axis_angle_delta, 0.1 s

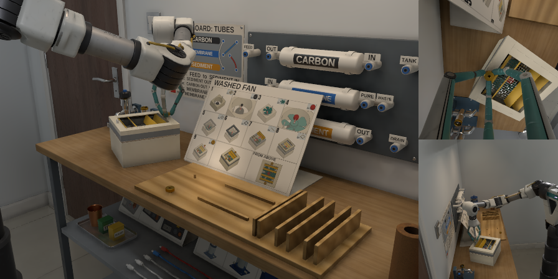R 607 -240 142, 0 0 -100, -76 65 0, 20, tips 0 -14 199, 16 9 199, -13 9 199. Base. Camera -600 -951 513, 86 39 -32, 41 -91 -1

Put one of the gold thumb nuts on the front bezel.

position: 0.0 -0.2 0.0; rotation: 0.00 0.00 -1.00 35.0; gripper: 0.5; thumb: 0.1 0.8 -0.2; index: -1.5 -0.8 -0.5; middle: 1.2 -0.8 -0.5
base: 0.0 0.0 0.0
